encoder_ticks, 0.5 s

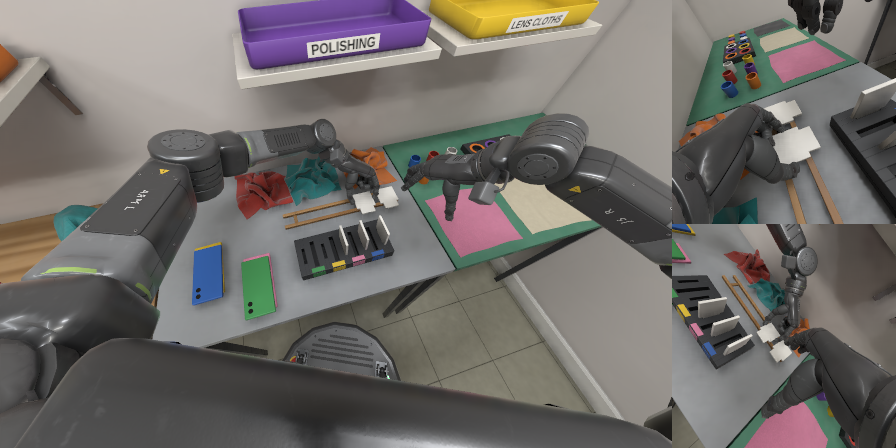R joints 69 55 -61 121 -106 67 -168, 436 -147 154, 0 0 -100, 65 76 0, 96, tips 15 -12 123, 21 106 124, 4 106 125, -13 107 122, -28 104 102. L joints 82 16 -102 55 134 -52 -40, 532 -9 19, -37 -17 -91, -40 92 0, 34, tips 15 -13 124, 15 -80 126, 6 -44 70, -10 -40 62, -21 -40 57. Torso joints 260. Base. Head 8 54. Camera 98 9 555, 52 8 -85, 14 -99 -1
2834,2677,1348,3420,843,2813,135,96,15,-12,123,21,106,124,4,106,125,-13,107,122,-28,104,102,2983,2232,890,2676,3572,1455,1589,34,15,-13,124,15,-80,126,6,-44,70,-10,-40,62,-21,-40,57,260,0,0,2048,2139,2663

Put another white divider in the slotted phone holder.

2834,2677,1348,3420,843,2813,135,96,15,-12,123,21,106,124,4,106,125,-13,107,122,-28,104,102,2996,2239,892,2694,3567,1453,1606,19,17,-36,120,17,-57,122,6,-44,64,-10,-41,57,-21,-41,53,260,0,0,2048,2138,2662
